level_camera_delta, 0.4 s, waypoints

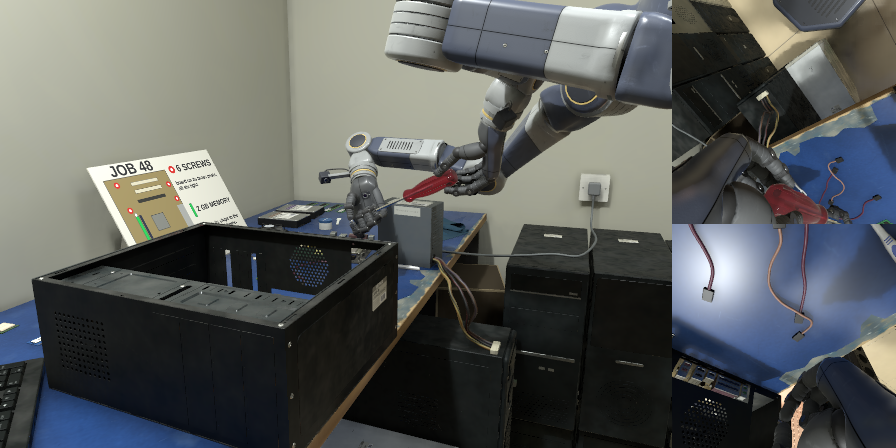R 29 259 1075, -27 10 -96, 34 94 0, 0, tips 17 37 106, 19 54 108, 6 44 67, -10 42 60, -22 41 55. L 200 154 970, -75 46 47, -57 -81 -12, 22, tips 15 -30 124, 21 -65 124, 3 -68 125, -12 -58 120, -28 -65 109. Base. Camera 411, 0 24 97, 100 2 0

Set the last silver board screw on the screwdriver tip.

R515491495490513477500t501503499i500496498m500500499r500500499l501500499 L477515517500502501485t503463483i499519492m502518491r500500500l500499500 B500500500
